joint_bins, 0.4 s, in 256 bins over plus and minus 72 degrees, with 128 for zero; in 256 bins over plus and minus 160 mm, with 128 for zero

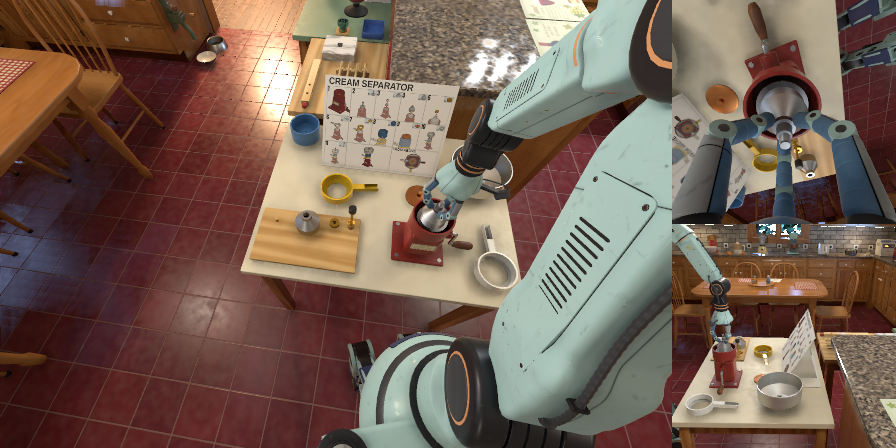R joints 19 15 125 9 35 -140, 350 -110 222, -1 6 -100, -40 91 6, 24, tips 0 -20 146, 17 10 147, -17 10 147. Torso joints 283. Base. Camera 36 200 795, 47 -7 -88, -15 -99 0

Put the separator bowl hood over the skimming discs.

125 118 124 125 141 134 103 128 116 128 139 134 128 116 134 128 128 128 128 128
